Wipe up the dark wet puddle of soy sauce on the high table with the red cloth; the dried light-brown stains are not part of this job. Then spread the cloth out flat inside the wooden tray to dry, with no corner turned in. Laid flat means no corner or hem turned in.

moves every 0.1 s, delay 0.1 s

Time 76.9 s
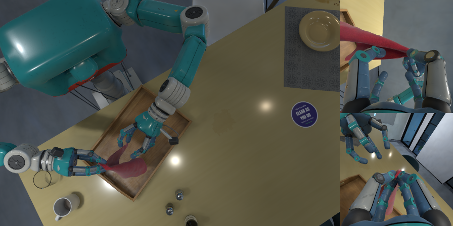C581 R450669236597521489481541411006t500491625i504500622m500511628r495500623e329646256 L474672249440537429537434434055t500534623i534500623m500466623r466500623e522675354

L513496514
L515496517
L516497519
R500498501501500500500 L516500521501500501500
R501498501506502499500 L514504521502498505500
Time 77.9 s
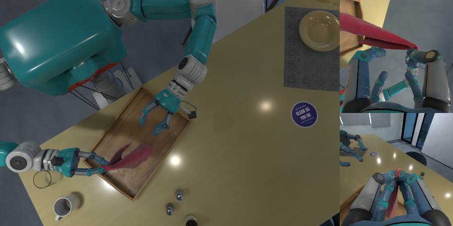C581 R452668235597522487475571434006t500492625i504500623m500511628r494500624e331645257 L487678268442529424563457436055t500534623i534500623m500466623r466500623e530681377

R504494499526508497500 L501518518508489521500
R504496499526508497500 L500519516508489521500
R504496498526508497500e510489511 L497519514509489521500
R505496498526508498500e512484516 L496519513509489521500
R505495500525508497500e510489511 L495518512508489521500
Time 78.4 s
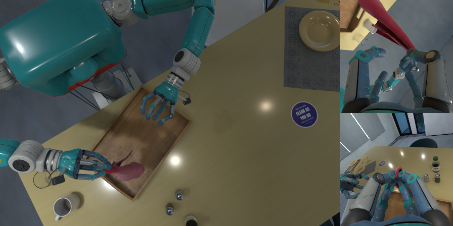C581 R455666234596524484473594479005t500492625i505500623m500510628r494500624e336640261 L487688275450520416585497448055t500534623i534500623m500466623r466500623e531682391

R504496500526508496500 L493519510508489521500
R504496498526508495500 L490519507509489521500
R504496497526508495500e506500500 L488519505509489521500
R505495498526508496500e507497506 L488518504509489521500
R505494499525509496500i464500464r540500461e505501499 L488518505509489521500
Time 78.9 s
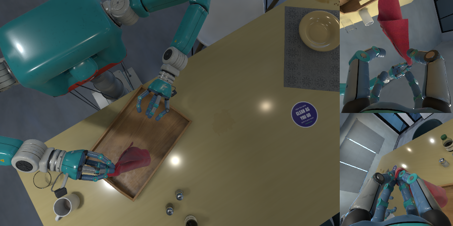C581 R458665232595524481482594527004t500492625i505500623m500510628r493500624e339639263 L482699279461516409587539469055t500534623i534500623m500466623r466500623e528676394

R505495499528510495500e502509490 L487518504509489521500
R504497498527508496500 L487518502508489519500
R503497497521506497500e503504496 L490516501507491516500
R502496499515505497500e504498502 L493511502505494512500
Re502498502 L496505503503497506500
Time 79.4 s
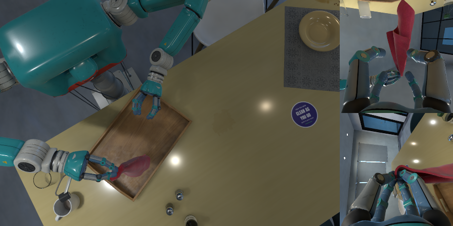C581 R460664231594526478495575566003t500493624i507500623m500510628r493500625e340642260 L477708280472518406572569491055t500534623i534500623m500466623r466500623e528674388

R500498502502501500500e501500501
Re501500500 L498498501500500500500
hold
R500498501
hold
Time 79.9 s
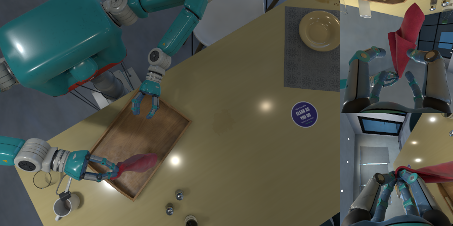C581 R460664231594526478495574568003t500493624i507500623m500510628r493500625e341642260 L477709280473518406571570493055t500534623i534500623m500466623r466500623e528674388

hold
hold
hold
hold
Le503509501
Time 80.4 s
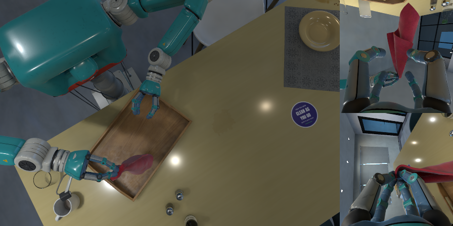C581 R460664231594526478495574568003t500493624i507500623m500510628r493500625e341642260 L477709280472518406571570493055t500534623i534500623m500466623r466500623e528674388

Le506517503
Le506519503
L500498501e505519502
L499498500499500500500e506519502
Le505521500
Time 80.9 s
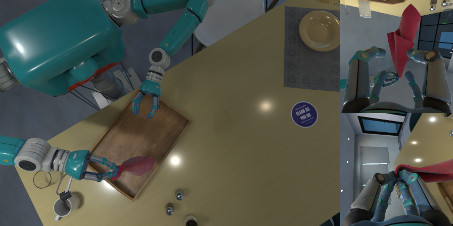C581 R460664231594526478495574568003t500493624i507500623m500510628r493500625e340642260 L477709280473518406571570493055t500534623i534500623m500466623r466500623e531683389

Le505521501
L500498501e504522501
Le504523501
Le503523500
Le503526499
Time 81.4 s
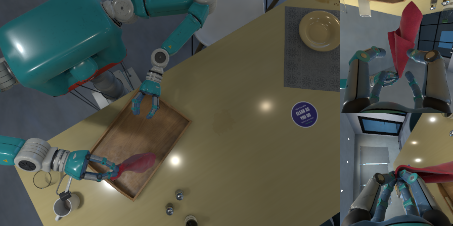C581 R460664232594526478495574567003t500493624i507500623m500510628r493500625e341642260 L477709280473518406571570493055t500534623i534500623m500466623r466500623e533695390

Le502527498
L500498501e501529498
Le500531497
L499498500499500500500e499534495
Le498538494
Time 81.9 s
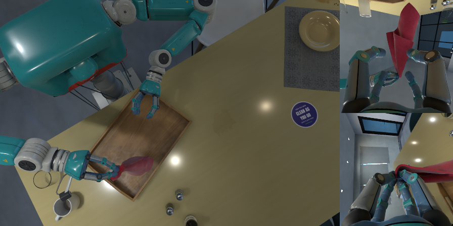C581 R460664232594526478496574568003t500493624i507500623m500510628r493500625e341641260 L476709280472518406571570492055t500534623i534500623m500466623r466500623e534711388

L500499501e494541491
L500498501e492544489
Re500500500 Le489542487
hold
Le496510496
